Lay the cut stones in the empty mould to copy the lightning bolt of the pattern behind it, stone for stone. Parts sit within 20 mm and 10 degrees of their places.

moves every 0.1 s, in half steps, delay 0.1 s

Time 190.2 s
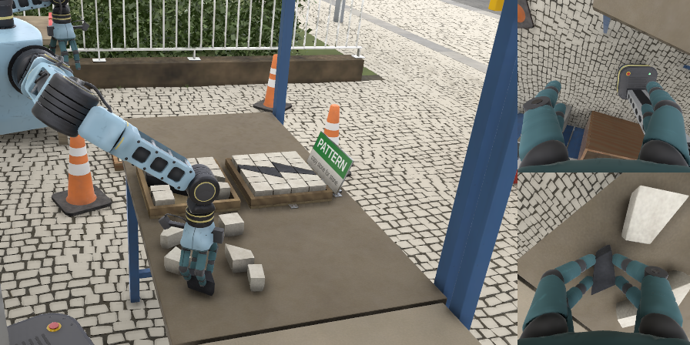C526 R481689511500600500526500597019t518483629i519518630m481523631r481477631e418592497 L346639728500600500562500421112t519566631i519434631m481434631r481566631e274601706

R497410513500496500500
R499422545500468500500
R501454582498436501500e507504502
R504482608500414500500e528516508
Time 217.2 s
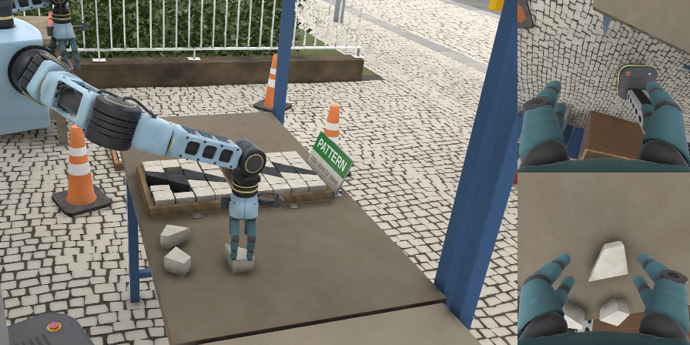C526 R504686535499600500506500400089t519447631i519553631m481553631r481447631e437604509 L346639728500600500562500421112t519566631i519434631m481434631r481566631e274601706

hold
hold
hold
hold
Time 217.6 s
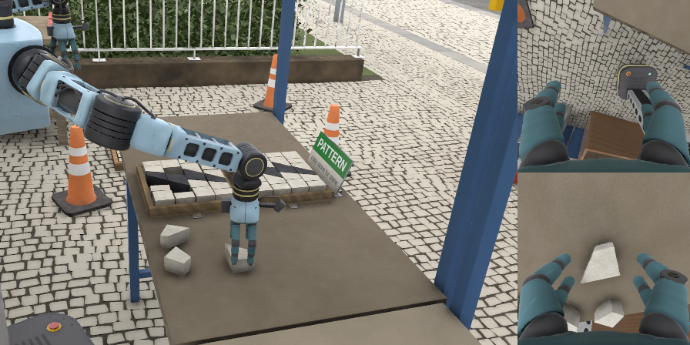C526 R504686534500600500506500400089t519447631i519553631m481553631r481447631e437604509 L346639728500600500562500421112t519566631i519434631m481434631r481566631e274601706

R498516501t500511500i500489500m500488500r500512500
R500532503
R498530501500502500500t500511500i500489500m500488500r500512500
Rt500511500i500489500m500488500r500512500
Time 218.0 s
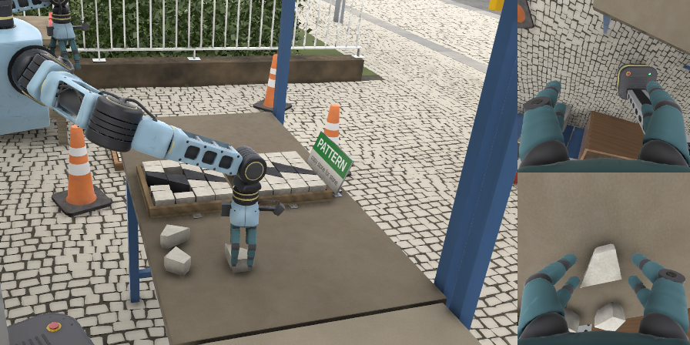C526 R504690534500600500506500400069t519458631i519543631m481542631r481458631e438605510 L346639728500600500562500421112t519566631i519434631m481434631r481566631e274601706

Rt500512500i500489500m500488500r500512500
R497500500t500512500i500489500m500488500r500499500
Rt500505500i500488500m500501500r500498500
Rt500505500i500495500m500501500
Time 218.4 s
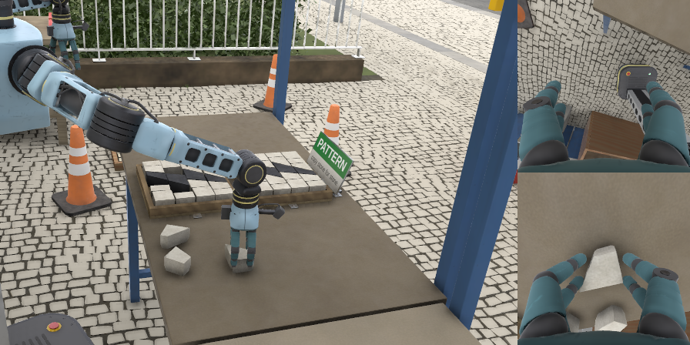C526 R504691534500600500505500400043t519471631i519531632m481535631r481460631e438605510 L346639728500600500562500421112t519566631i519434631m481434631r481566631e274601706

Rt500504500i500495500
Rt500504499i500495498m500492499r500507500
Rt500508497i500487496m500483497r500515498
R499496498t500512496i500480493m500475495r500524496
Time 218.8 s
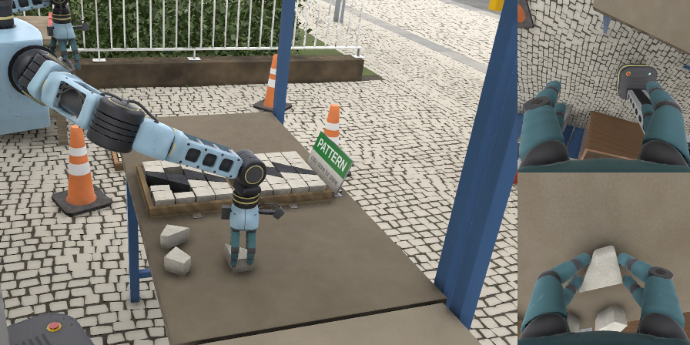C526 R504691534500600500505500400033t519476630i519525631m481535631r481461631e438606510 L346639728500600500562500421112t519566631i519434631m481434631r481566631e274601706

R499486498t500512496i500480493m500475494r500525495
R497468503
R487442519i500482494
R475424542
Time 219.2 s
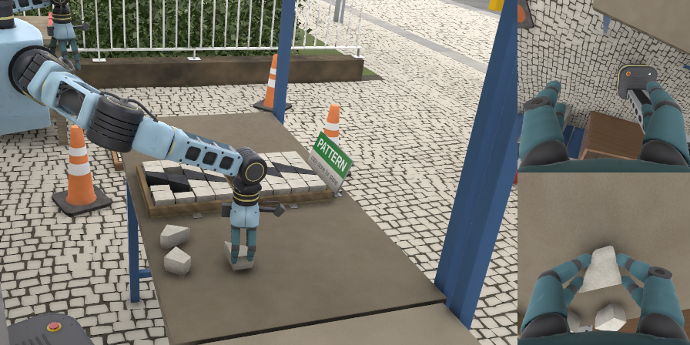C526 R504688534500600500505500400030t519477630i519523630m481534631r481462631e438605510 L346639728500600500562500421112t519566631i519434631m481434631r481566631e274601706

R454426577
R438444606
R426466627
R422484635
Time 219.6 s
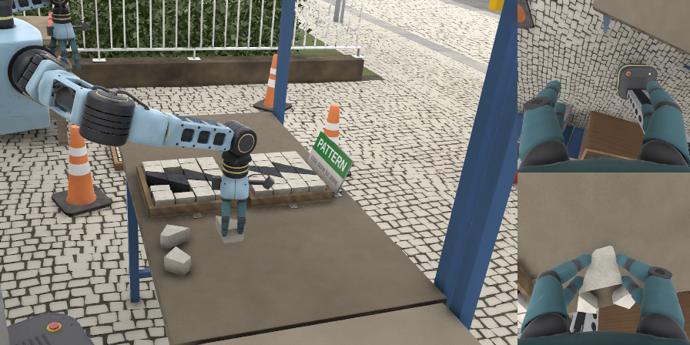C526 R494677551500600499505499400030t519477630i519523630m481534631r481462631e435601507 L346639728500600500562500421112t519566631i519434631m481434631r481566631e274601706

R422494638
R421498636503502500500
R421498636
R422498635e545532548
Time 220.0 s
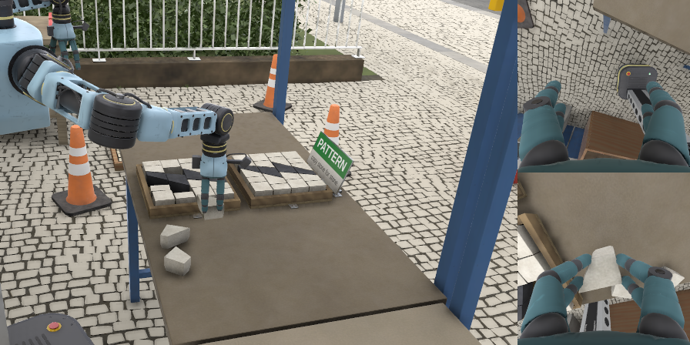C526 R480677574501600499504499400030t519477630i519523630m481534631r481462631e439605511 L346639728500600500562500421112t519566631i519434631m481434631r481566631e274601706

R422498635e550538563
R424498633e553540576
R422500632
R427500625501502502500
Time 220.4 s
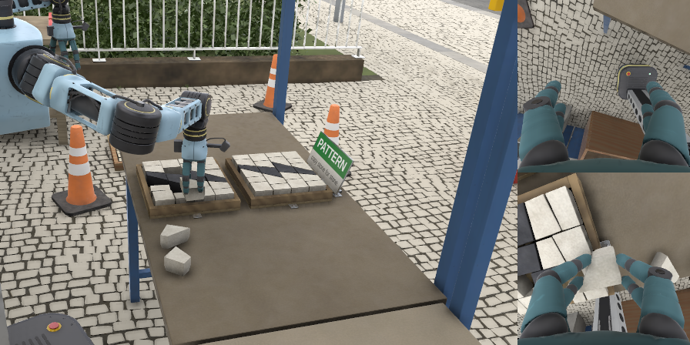C526 R466677597501600499504499400030t519477630i519523630m481534631r481462631e448612524 L346639728500600500562500421112t519566631i519434631m481434631r481566631e274601706

R448498587
R472498544
hold
hold
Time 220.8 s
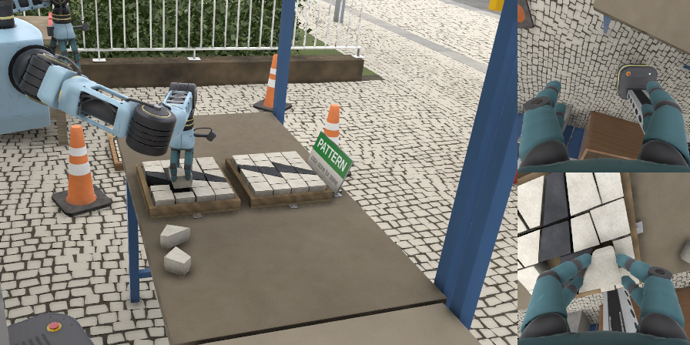C526 R459677609500600500503499400030t519477630i519523630m481534631r481462631e451616533 L346639728500600500562500421112t519566631i519434631m481434631r481566631e274601706

hold
hold
hold
R499508498500498500500
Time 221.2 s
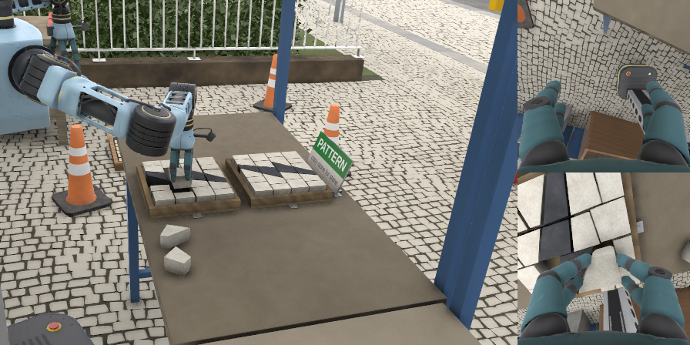C526 R459677608500600500503500400030t519477630i519523630m481534631r481462631e451616532 L346639728500600500562500421112t519566631i519434631m481434631r481566631e274601706

R500520497
R500534497
R500542497500498500500
R499536498
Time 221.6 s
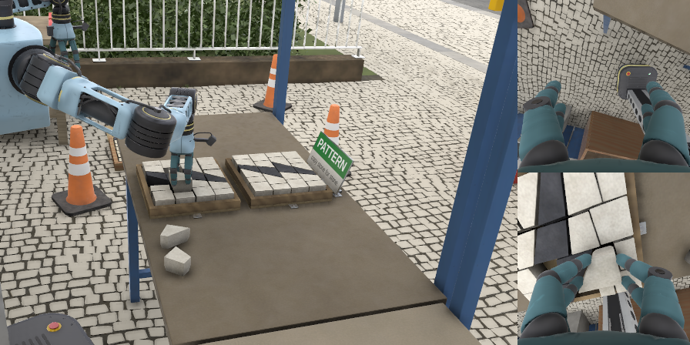C526 R460681608500600500504500400030t519477630i519523630m481534631r481462631e451617533 L346639728500600500562500421112t519566631i519434631m481434631r481566631e274601706

R499524498
hold
R497502497
hold
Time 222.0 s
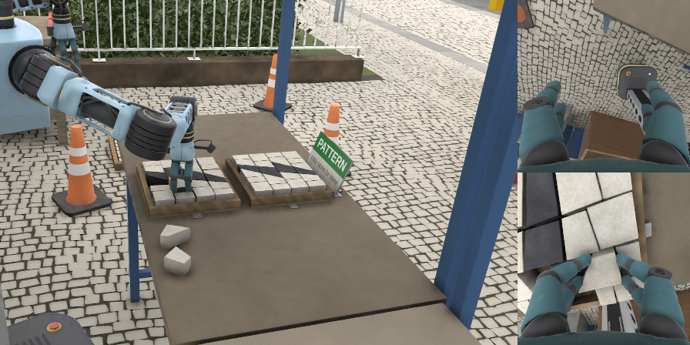C526 R460686608500600500505500400030t519477630i519523630m481534631r481462631e451619533 L346639728500600500562500421112t519566631i519434631m481434631r481566631e274601706

R499498498
hold
R499500498t500507498i500487496m500481496r500519497
Rt500503499i500496499m500494499r500506499
R499498498500498500500t500499500i500501500m500501500r500499500
Rt500497500i500503500m500503500r500497500
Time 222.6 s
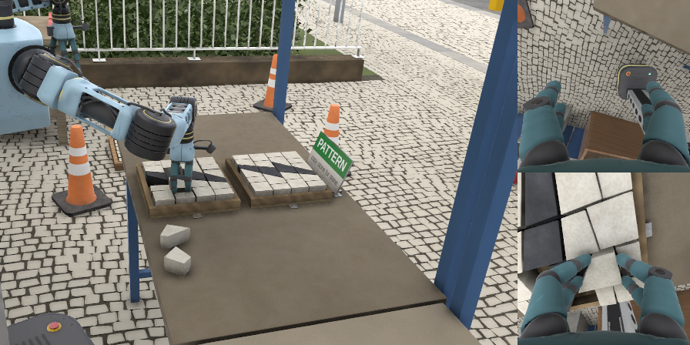C526 R460686608500600500505500400032t519476630i519524630m481535631r481461631e451619533 L346639728500600500562500421112t519566631i519434631m481434631r481566631e274601706

Rt500495500i500505500m500505500r500495500
Rt500480501i500520501m500516500r500485500
R499496498t500480501i500521501m500513500r500487500
R499484498m500507500r500494500
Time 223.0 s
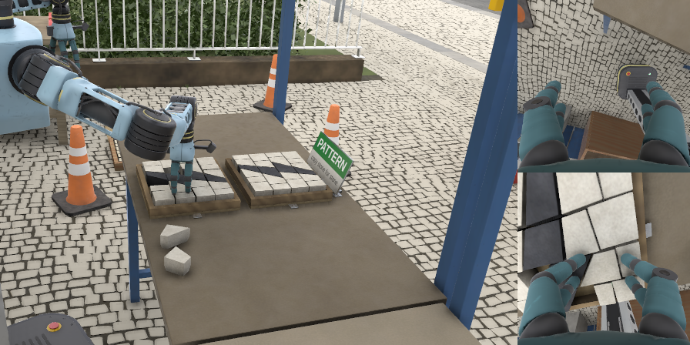C526 R460686608500600500506500400063t519459631i519539631m481546631r481450631e451619533 L346639728500600500562500421112t519566631i519434631m481434631r481566631e274601706

R498472494500504500500t500494500r500503500
R497474468502534499500t500497500
R496486439502566499500
R495496419500588500500
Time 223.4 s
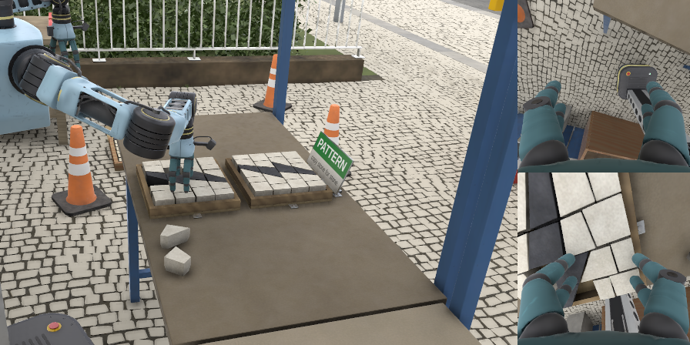C526 R460682606500600500495500400077t519453631i519547631m481548631r481451631e450617531 L346639728500600500562500421112t519566631i519434631m481434631r481566631e274601706

R494498411500594500500
R496498410498596501500
R496500410498596501500
R496500410500596500500
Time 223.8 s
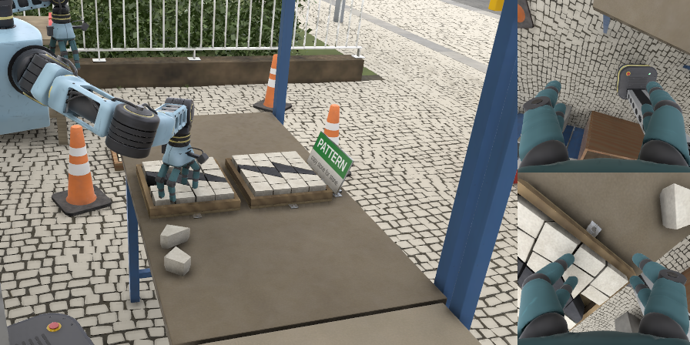C526 R459682589500600500436500423078t519453631i519547631m481548631r481452631e442610516 L346639728500600500562500421112t519566631i519434631m481434631r481566631e274601706

R494500411500596500500
R494500411500596500500
R494500411500596503500
R494504411500596503500
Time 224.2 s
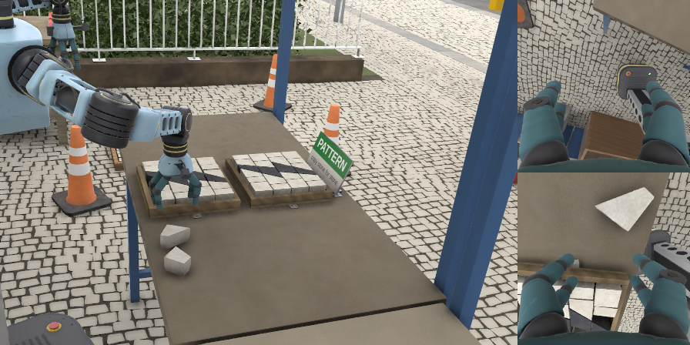C526 R459682573501600500404501471078t519453631i519547631m481548631r481452631e433600506 L346639728500600500562500421112t519566631i519434631m481434631r481566631e274601706

R494512411500596500500e448458468
R494520411500596500500
R495526416500590500500
R497520440500562500500
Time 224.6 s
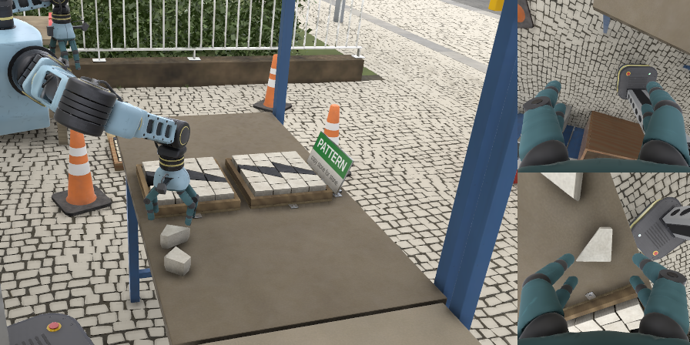C526 R459685558500600501404500529078t519453631i519547631m481548631r481452631e425593500 L346639728500600500562500421112t519566631i519434631m481434631r481566631e274602706

R497510468498532501500
hold
hold
hold
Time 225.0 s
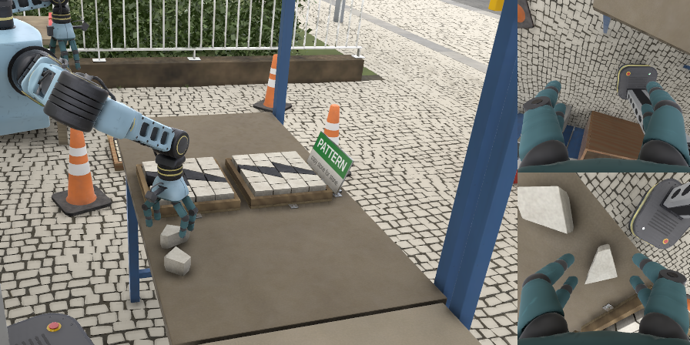C526 R459686554500600500409500542078t519453631i519547631m481548631r481452631e423591500 L346639728500600500562500421112t519566631i519434631m481434631r481566631e275602706

R500516500t500506500i500495500m500495500r500506500
R500530500t500512500i500489500m500489500r500512500
R500530500t500512500i500489500m500488500r500512500
Rt500512500i500489500m500488500r500512500
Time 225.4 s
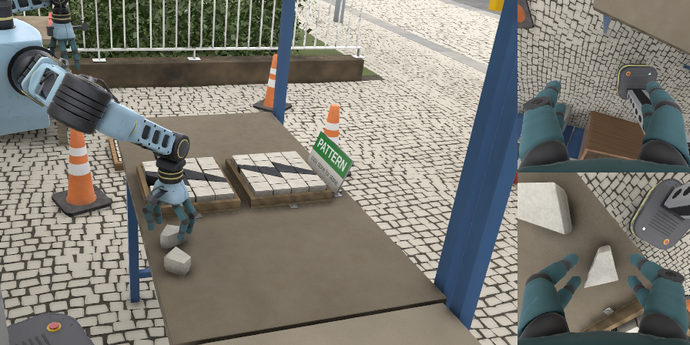C526 R459690554500600500409500542063t519461631i519541631m481541631r481460631e424592500 L346639728500600500562500421112t519566631i519434631m481434631r481566631e275602706

Rt500512500i500488500m500488500r500512500
Rt500512500i500488500m500488500r500512500
Rt500511500i500488500r500499500
Rt500505500i500494500m500501500
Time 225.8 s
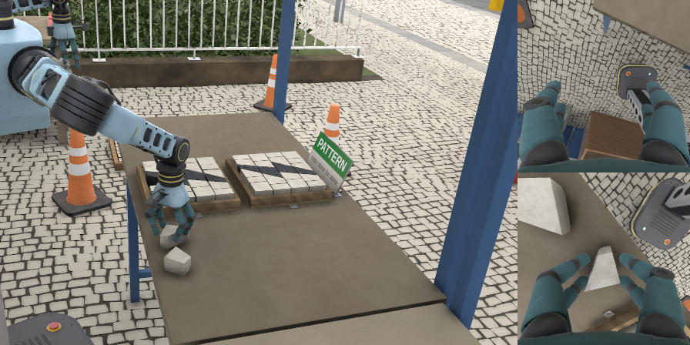C526 R459691554500600500409500542032t519477631i519526631m481531632r481467632e425593501 L346639728500600500562500421112t519566631i519434631m481434631r481566631e274602706

Rt500503500i500494500m500501499r500499499
Rt500503499i500495498m500492498r500509498
Rt500508497i500488496m500483496r500518497
R499496498t500512495i500481492m500475493r500525494
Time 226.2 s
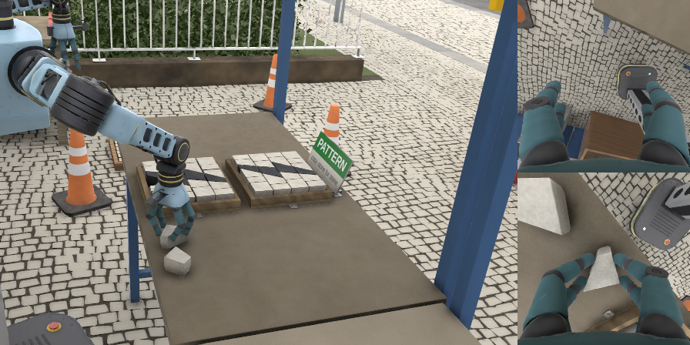C526 R459691554500600500409500542022t519482630i519520630m481530631r481468631e425593501 L346639728500600500562500421112t519566631i519434631m481434631r481566631e275602706

R499486498t500510497i500484494m500478494r500523495
R497470503t500509497m500477493r500523494
R493444519
R488424541502494499500i500484494m500476493
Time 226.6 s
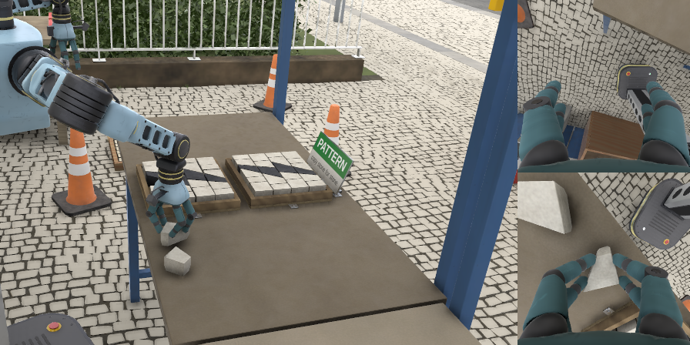C526 R459687555500600500409500542019t519483630i519518630m481529631r481469631e424592500 L346639728500600500562500421112t519566631i519434631m481434631r481566631e275602706

R483428564500468500500t500510496i500482493m500474492r500526493
R478448580500438500500
R479472590500416500500
R479488593500408500500
